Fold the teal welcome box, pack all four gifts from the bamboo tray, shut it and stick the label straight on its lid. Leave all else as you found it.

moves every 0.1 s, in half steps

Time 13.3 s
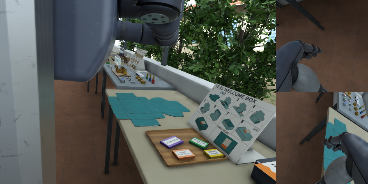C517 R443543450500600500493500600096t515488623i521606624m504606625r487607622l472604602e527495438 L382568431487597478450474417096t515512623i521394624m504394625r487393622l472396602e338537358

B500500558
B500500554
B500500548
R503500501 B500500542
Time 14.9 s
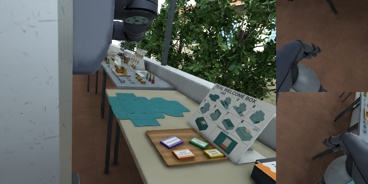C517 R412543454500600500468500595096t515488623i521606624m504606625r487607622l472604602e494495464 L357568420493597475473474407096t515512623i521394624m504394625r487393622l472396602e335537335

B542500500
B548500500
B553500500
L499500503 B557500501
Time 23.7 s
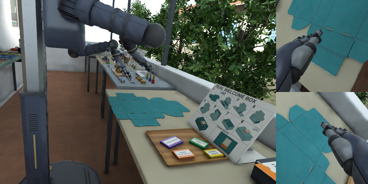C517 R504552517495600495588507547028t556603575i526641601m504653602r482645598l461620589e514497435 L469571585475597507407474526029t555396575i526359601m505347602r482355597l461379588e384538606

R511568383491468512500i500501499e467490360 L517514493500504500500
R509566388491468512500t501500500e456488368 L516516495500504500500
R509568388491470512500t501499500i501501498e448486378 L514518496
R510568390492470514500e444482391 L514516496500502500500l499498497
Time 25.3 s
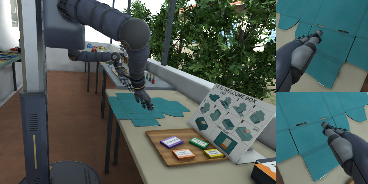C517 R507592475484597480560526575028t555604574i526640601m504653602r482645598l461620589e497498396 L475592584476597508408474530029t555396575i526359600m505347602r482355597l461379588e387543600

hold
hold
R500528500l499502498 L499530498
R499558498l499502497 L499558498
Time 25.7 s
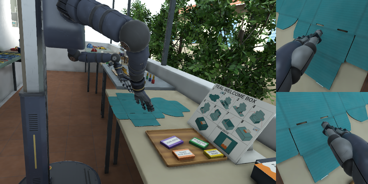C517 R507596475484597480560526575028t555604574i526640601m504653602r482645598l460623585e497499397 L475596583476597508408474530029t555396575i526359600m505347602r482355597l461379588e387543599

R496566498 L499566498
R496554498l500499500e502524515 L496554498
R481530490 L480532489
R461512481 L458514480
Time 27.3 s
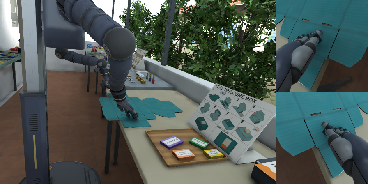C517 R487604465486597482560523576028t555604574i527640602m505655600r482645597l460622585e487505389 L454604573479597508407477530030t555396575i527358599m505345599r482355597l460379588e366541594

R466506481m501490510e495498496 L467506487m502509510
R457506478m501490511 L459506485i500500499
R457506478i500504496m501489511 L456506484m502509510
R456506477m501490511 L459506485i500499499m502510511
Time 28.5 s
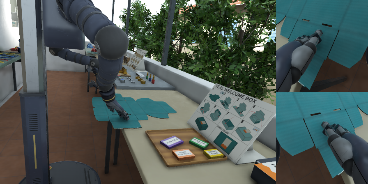C517 R475604460486597483561522576030t555604574i527644596m505654601r482645597l460622585e482505385 L443604568479598507407478530028t555396575i527361602m505346601r482355597l460376584e356536592

R504506495 L501508502
R512508497493500504500m499489511 L507506505l500501501
R518508499 L510508506m500511511
R522508501494500506500 L513508506m499511510
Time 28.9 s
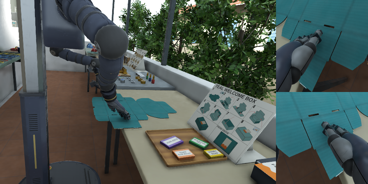C517 R477604461487598483560522577028t555604574i527644597m508650605r482645597l460622585e482505385 L445604568480598507407479531027t555396575i526359601m507350605r482355597l460377585e357537593

R518510499m496492508 Lm497510509
L505512504
R507512496 L500512504502498511500m496506506
Rm494495505 Lm495505505
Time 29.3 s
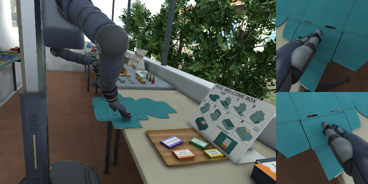C517 R478604461487598484559521578027t555604574i527644597m508649607r482645597l460622585e483504385 L446604568480598507407479531026t555396575i526359601m508352607r482355597l461377586e358537593

R505506497m493496504 L499506505m495504505
R500474500491502505500m493497504 L503474505m494504505
R489444504495500503500m492497503 L511444512501500506500m493504504
R449458527505496497500m498502498e498504501 L538452534493510492500m497497497
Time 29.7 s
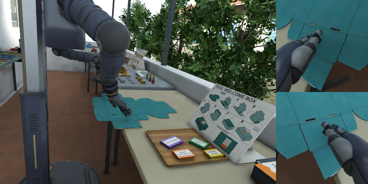C517 R477596462487598483559522578026t555604574i526644597m501646610r482645597l460622585e482502383 L448597570479598507408478532024t555396575i526359601m502355610r482355597l461378586e359536595

R408496549515490489500m502506493 L560482555487518478500m501493493
R386522562520488486500m504505494 L573508571483522471500m503493493e534480547
R386528562522488487500m503504495 L580520574482522469500
R387530561522486487500 L583528575481522467500
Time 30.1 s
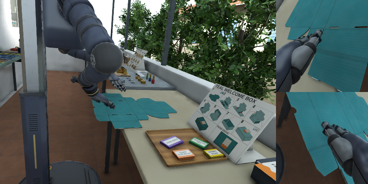C517 R453601475497600497553504585029t555604574i526644597m504653603r482645597l460622585e478517389 L464599584500600496413502548028t555396575i526359600m504347603r482355597l460378586e366532605

R394532557522488487500e456590544 L582528577483522466500e561514513
R417540544517490490500 L582528577484520468500e570536489
R447546528510494494500 L580530569484520468500
R475550512505496497500 L575532549488516475500
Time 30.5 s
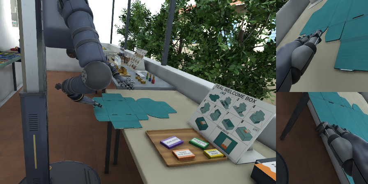C517 R438609484504600507547492588029t555604574i526644597m505653602r482645597l460622585e470533397 L482605599521596482424528559028t555396575i526359600m504347602r482355597l460378586e382538605

R495548503 L568534530491512484500
R502548499 L562536515496510493500
R502544499 L558538508500508496500
R502528499 L555540507498506497500
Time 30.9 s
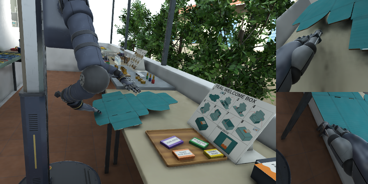C517 R438619484504600508547491588030t555604574i526644597m505654601r482645597l460622585e468536400 L495612602525594477430534563028t555396575i526359600m504347602r482355597l460378586e402543600

Rm500499502 L551536508498504497500
L533522504499502498500
hold
R497500499m499499501
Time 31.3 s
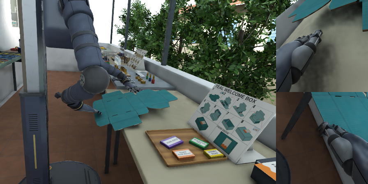C517 R438619484504600508547491588030t555604574i526644597m505654602r482645597l460622585e467537400 L501616602526593475432536564028t555396575i526359600m504347602r482355597l460378586e416542598

Rm499498501
Rm499499501
Rm500499501
hold
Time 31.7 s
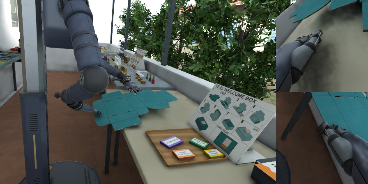C517 R438619484504600508547491588030t555604574i526644597m504654602r482645597l460622585e467537400 L501616602526593475432536564029t555396575i526359600m504347602r482355597l460378586e416542598

R499502498
hold
hold
hold
L518500471500506500500
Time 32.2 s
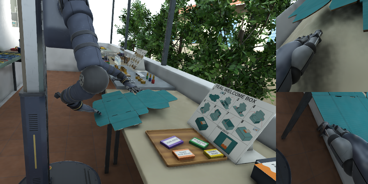C517 R438619484504600508547491588030t555604574i526644597m504654601r482645597l460622585e467537400 L501616602526593475432536564029t555396575i526359600m504347602r482355597l460378586e416542598

L533500442499510498500
Rm500498502 L540498429499512498500
L539498431500512500500
L540498433500512500500
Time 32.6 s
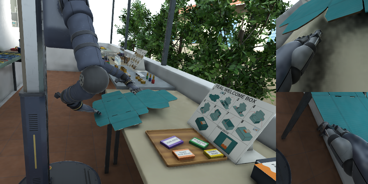C517 R438619484504600508547491588029t555604574i526644597m504653602r482645597l460622585e467537400 L509616589525593473437537569029t555396575i526359600m504347602r482355597l460378586e421543593

R500502500 L537500432499512498500
L539498431499512498500
R500496500e506498503 L536500435500510500500
R503474501505500497500m501499502e508492493 L524498461500506500500
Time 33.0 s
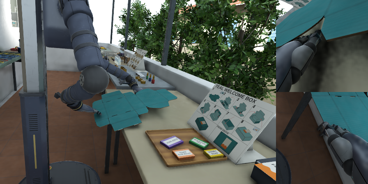C517 R438619484504600508547491588029t555604574i526644597m504652603r482645597l460622585e468536400 L517616574523593471444537574029t555396575i526359600m504347602r482355597l460378586e430543587

R510452506510500494500m500501500e506484483 L508500486
R530450515510500494500m500501499e514478485
R553460527507500496500e526478497
R576478539503500498500m500502497e538482510
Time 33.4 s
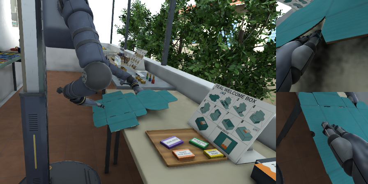C517 R442611486508599514546484587029t555604574i526644597m504652604r482645597l460622585e471532398 L517616573522593470444537574029t555396575i526359600m504347602r482355597l460378586e431543586

R591494545m500503496e544486521
R594502547m500503497e545490525
R587510542m500503497e538492526
R554524526e520502523
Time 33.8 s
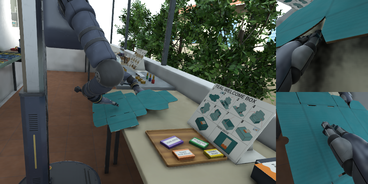C517 R461610495508599515546483587029t555604574i526644597m504653603r482645597l460622585e480530403 L518616573522593470444537574029t555396575i526359600m504347602r482355597l460378586e431543586

R520538511m500502497e502512520 Li500500499
R504546502e492518514
R500546500m500499500e489518513 Li500498498
R500536500i500501499e495514512 L501498502i501496496
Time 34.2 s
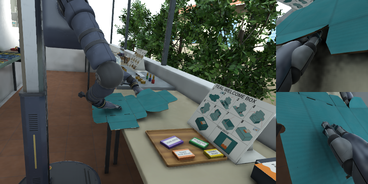C517 R466616498510598517546480587032t555604574i527645596m504657597r482648594l460622585e479533405 L517616573522593471444537574028t555396575i526361602m504347602r482355597l460378586e431543586

Ri501500500m501497504e503506510 Li501496495
R501520497r501496505 Li501497496
Ri501498502m501496505r501495506 Li500497496
Rm501495505r501494507 L500494500500502500500i500497495
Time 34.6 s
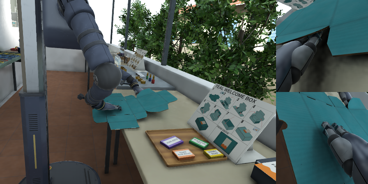C517 R466618499512597520546477586033t555604574i527646594m504658596r482649593l460622585e477534405 L517616573523593470444537574029t555396575i527358599m504347602r482355597l460378586e431543586

Ri501497503m501495506 L502464492498516501500i500497495
Ri501497503m501494506r501493508 L502432483498530501500i500497495e504482528
Ri501497503m501494506 L502414476500538500500i501496493
Ri501498501m501495505r502491511 L499414470501540502500i500497496
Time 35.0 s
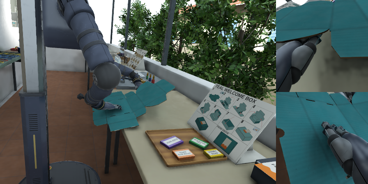C517 R466617499513597522546475585032t555604574i527643597m504658596r482649592l460623585e477534405 L517604569517593467459537583030t554397576i527357598m504347602r482355597l460378586e432540590

R501524495485500511500i501499500m501495505r502490512l500501500 L490422462504538502500t502499498i500498497
Ri500499499m501495504r502489513 L475432457506536503500
Ri500500498m501496504r501490512l500500501 L455442454512534505500
Ri500501497m500496504r501489512l500500499 L443450454516530504500t503500498i501498498
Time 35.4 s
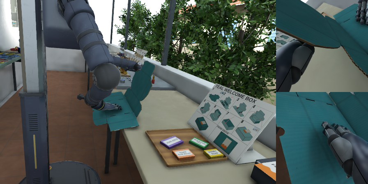C517 R467617499513597522546475585032t555604574i528644595m505658595r483649592l460624584e477534405 L511589560507595469482531593028t553395575i526357598m504347602r482355597l460378586e431538594

Ri499499499m500492508r501487514l500499500 L431462457521522504500t503500498
R497516495i499498500m500491509l500501499 L425474458524514505500i500498497
Ri499498502m500490510r501487513l500501499 L422492465530506504500t504501499
Ri499498503m501493509r501487513l500502498 L427508473534498503500i500501500
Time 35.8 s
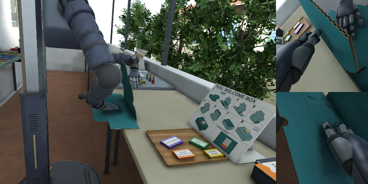C517 R467618499512597520546477586031t555604574i528645592m504656596r482647595l460623585e478534405 L495583552501599488492512599029t554395573i527356596m504347602r482355597l460378586e420539600

Rm501492509l500501498 L437522483534494503500t504502500i500501501
Ri499498503m501492510r502487513 L449534488535490505500
Ri499498504 L458542492534488506500t502501501
Ri498497504m501491510r502486514l500501499 L466544494531486505500
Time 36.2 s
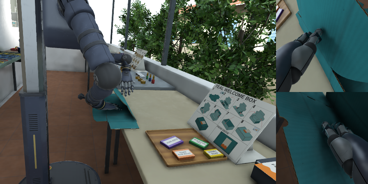C517 R467617499512597520546477586031t555604574i527645594m504656597r482646596l460622586e478534405 L484589551498599511486489598030t557396573i527356597m504347602r482355597l460378586e413540601

Rm501491511 L470542492531486505500t501501502
Ri499497504m501491511 L478532490526486506500t499501502
Ri499497504m501491511l499501498 L497512499505496501500t499500501
Ri499497504m501491510 L519496512485506497500t500500501i503504505
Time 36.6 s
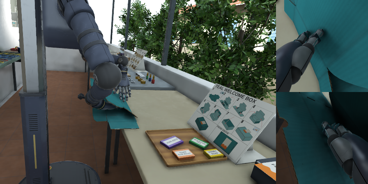C517 R467617499512597521546476586031t555604574i527644595m504656599r482645597l460623585e478534405 L479594550494597525476475594032t558397574i523353592m504347602r482355597l460378586e412542600

Ri499497505m501490511r503487513 L542494524476510495500t499500500i504504506
Rm502489511l500501499 L556498532473510493500i504504505
Rm502489512 L562508536470508492500t498500500i501502502
Ri499496505m502489512r503487512l500502498 L561516537468504493500i499500500
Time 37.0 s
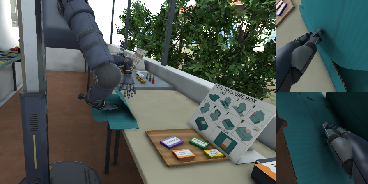C517 R467617499512597521546476586030t555604574i527644597m504655600r482645598l460623586e478534405 L489594555499600505482495598029t556396574i528358598m504347602r482355597l460378586e415540601

Ri499495505m501489512r503488511l500502498 L553528536468498493500
Ri499494506 L547536537471494494500t500500501
Ri499495505r503488511 L544538544475490493500
Ri499498502 L546534552478486494500t500499500
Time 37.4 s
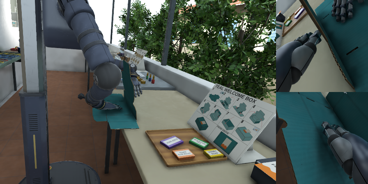C517 R467617499512597521546475585030t555604574i527643597m504654601r482644599l460624584e478534405 L499600561503599485480516597030t554396575i527357597m504347602r482355597l460378586e421541597

Ri499498502l500499501 L548528560483482494500t501500500
Rr503489510 L547522561488482495500
Rl500499501 L529512539495488499500
Rm501488512r503489510 L511506515
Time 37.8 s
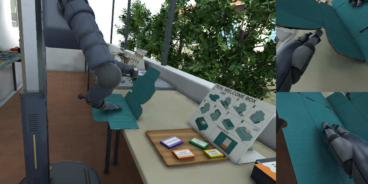C517 R467617499512597521546475585030t555604574i527643597m504655601r482644598l460623585e478534405 L508605572509596473469528591030t555396575i526357597m504347602r482355597l460378586e429539594

L501502502
Rm501488511
R495518491r503490510 L498500508502498499500
R495488491m501487512 L480498549500492500500t501500499
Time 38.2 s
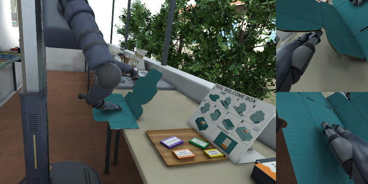C517 R467617499512597521546476585030t555604574i527643597m504654601r482644598l460623585e478534405 L509605573509596474468528591030t555396575i526357597m504347602r482355597l460378586e428539595

R495456491484502512500 L462496594500486500500
R498442501479512519500i499500500m501488511e541472511 L451492619500484500500
R500442512474520527500i501502498m500496504r499503498e547480528 L445492617500482500500
R502452515471524530500m499507494r498507493e542490540 L436490604500480500500
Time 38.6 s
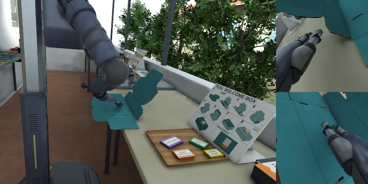C517 R467606499502600509555492583022t555604574i526642598m506641614r485636607l460623585e484529406 L499603596512596475458528586030t556396574i526357597m504347602r482355597l460378586e419537603

R501462513471526530500m499510492r498508491e538496545 L424488584501480502500
R500468512474526527500m499509491 L405484539503478501500e373490536
R500470512476524526500m500505494r499504496 L389482492503478501500
R500470512474524527500 L378480465501478502500
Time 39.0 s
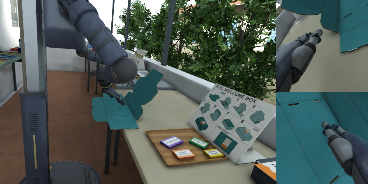C517 R466599501481598491568519571028t555604574i527643597m505652603r483644598l460623585e491529415 L480600606515597479444526579030t556396574i526357597m504347602r482355597l460378586e393535610

R503470512474524527500 L374478458501478502500
R504470514475526528500 L378484446501478502500
R504470514473526529500 L384494431500478500500
R504470511472526528500 L391506415499478498500
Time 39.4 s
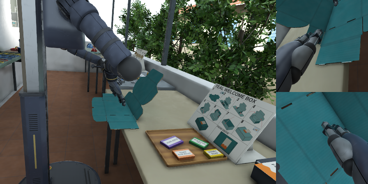C517 R466592504459589479573546551029t555604574i527643597m505653602r482645597l460623585e495529425 L454597594518597483432525569030t556396574i526357597m504347602r482355597l460378586e361524610

R502472511474526527500e518496543 L400514403498480497500
R501492509480520521500 L406518397496480498500
R501520506487512514500 L409520398496480498500e415476429
R501538502 L409520398498480497500e419478413
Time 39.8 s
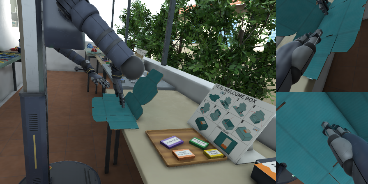C517 R466590506442577474570564532029t555604574i527643597m505653602r482645597l460623585e497529432 L433600574522596484422528557030t556396574i526357597m504347602r482355597l460378586e340517597

R500542500 L409520395498480497500e420482389
R499532498m500499502 L409520395498480497500e425482366
R500530493m502500501 L414520400496480498500
L444514431497486499500
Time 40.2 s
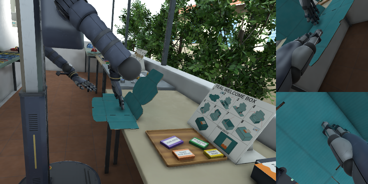C517 R465593506446581476574559533029t555604574i527643597m502652603r482645597l460623585e496530432 L413604551528595486416531544030t556396574i526357597m504347602r482355597l460378586e324513569

Rm503501499 L479506473
Rm503502498 L502502499
hold
Rm503504496
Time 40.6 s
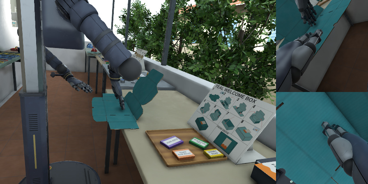C517 R465594506447582477575558533028t555604574i527643597m503651605r482645597l460623585e496530432 L410605548528595487415531542030t556396574i526357597m504347602r482355597l460378586e322512562

R504522495m503504495
Rm504504496 L507500500
L510500501
Rm504505494
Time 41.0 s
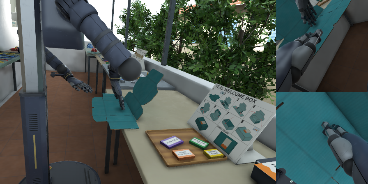C517 R465594506447582477575558533028t555604574i527643597m503651605r482645597l460623585e496530432 L410605547528595487415531542030t556396574i526357597m504347602r482355597l460378586e322512562

Rm504503497 L508500502
Rm504503496
Rm504503495
Rt503498500m504505494
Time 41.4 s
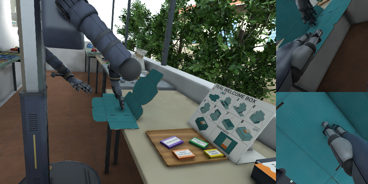C517 R465594506447582477575558532028t555604574i527643597m504651604r482645597l460623585e496530432 L411605547528595487415531542030t556396574i526357597m504347602r482355597l460378586e322512563

Rt503494502
Rt509492503
Rt530478503
Rt531478502
